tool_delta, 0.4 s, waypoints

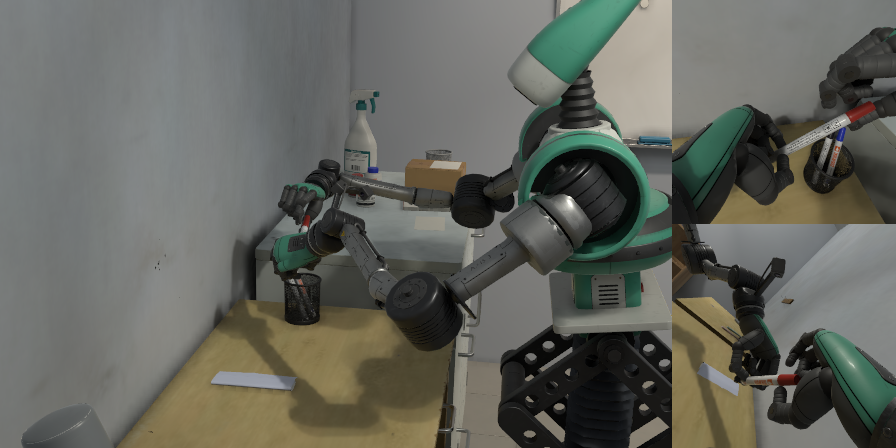R -71 541 1870, -31 70 -64, -12 -70 -71, 17, tips 17 24 106, 17 70 108, 6 44 74, -10 40 66, -21 39 60. L -72 604 1823, 6 75 66, 99 3 -12, 0, tips 16 -37 105, 19 -57 107, 6 -43 71, -10 -39 108, -20 -39 57. Camera 753, 0 27 96, 100 -1 0

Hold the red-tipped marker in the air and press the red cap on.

R500494475492483503501t499500500i501500500m500500500r500500500l499500499 L500500500t504484490i503516488m500500500r500499501l500500500
